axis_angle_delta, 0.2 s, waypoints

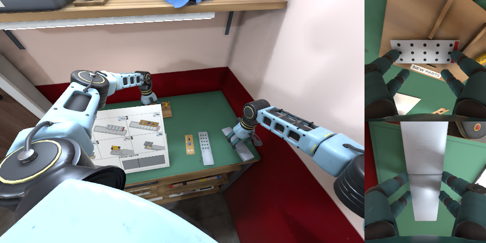R 545 -10 61, 0 0 -100, -79 61 0, 42, tips 18 -29 131, 19 29 131, -19 29 131, -19 -29 131. L 509 490 31, -5 -12 -99, 93 -38 0, 79, tips 19 47 131, 19 -48 131, -19 -36 131, -19 36 131. Base. Head 31 50. Camera 120 42 626, 54 33 -77, 52 -85 0

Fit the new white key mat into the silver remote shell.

right position: 0.0 0.0 0.0; gripper: 2.7; thumb: 0.0 2.7 -0.8; index: -0.1 -4.3 -2.2; middle: 0.0 -4.5 -2.5; ring: -0.1 4.4 -2.5
left position: 0.0 -0.2 1.7; rotation: -0.16 0.14 0.98 0.5; gripper: 6.4; thumb: 0.0 -0.9 0.0; index: 0.0 1.3 0.0; middle: 0.0 0.2 0.0; ring: 0.0 -0.3 0.0
base: 0.0 0.0 0.0
